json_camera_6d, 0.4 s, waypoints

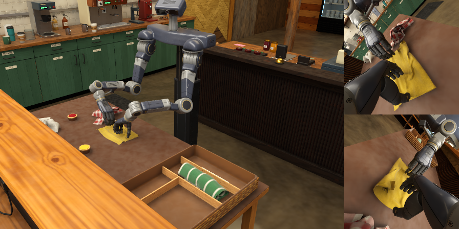R -408 46 1984, -6 93 37, 70 30 -65, 54, tips 15 12 124, 21 81 125, 4 82 125, -12 82 122, -28 84 109. L -290 117 1877, -9 92 39, 70 33 -63, 55, tips 15 -12 124, 21 -81 125, 4 -82 125, -13 -82 122, -28 -84 109. Base. Camera 964, 0 -90 -44
{"right": {"position": [-0.408, 0.046, 1.984], "rotation": [0.714, -0.216, 0.666, 0.697, 0.303, -0.650], "gripper": 0.054, "thumb": [0.015, 0.012, 0.124], "index": [0.021, 0.081, 0.125], "middle": [0.004, 0.082, 0.125], "ring": [-0.012, 0.082, 0.122], "little": [-0.028, 0.084, 0.109]}, "left": {"position": [-0.290, 0.117, 1.877], "rotation": [0.710, -0.216, 0.670, 0.699, 0.335, -0.632], "gripper": 0.055, "thumb": [0.015, -0.012, 0.124], "index": [0.021, -0.081, 0.125], "middle": [0.004, -0.082, 0.125], "ring": [-0.013, -0.082, 0.122], "little": [-0.028, -0.084, 0.109]}, "base": [0.000, 0.000, 0.000]}

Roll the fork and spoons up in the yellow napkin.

{"right": {"position": [-0.433, 0.042, 1.949], "rotation": [0.714, -0.213, 0.667, 0.697, 0.303, -0.650], "gripper": 0.055, "thumb": [0.015, 0.012, 0.124], "index": [0.021, 0.082, 0.125], "middle": [0.004, 0.082, 0.125], "ring": [-0.012, 0.082, 0.122], "little": [-0.028, 0.084, 0.109]}, "left": {"position": [-0.312, 0.104, 1.840], "rotation": [0.710, -0.214, 0.671, 0.698, 0.334, -0.633], "gripper": 0.055, "thumb": [0.015, -0.011, 0.124], "index": [0.021, -0.081, 0.125], "middle": [0.004, -0.082, 0.125], "ring": [-0.013, -0.083, 0.122], "little": [-0.028, -0.085, 0.109]}, "base": [0.000, 0.000, 0.000]}
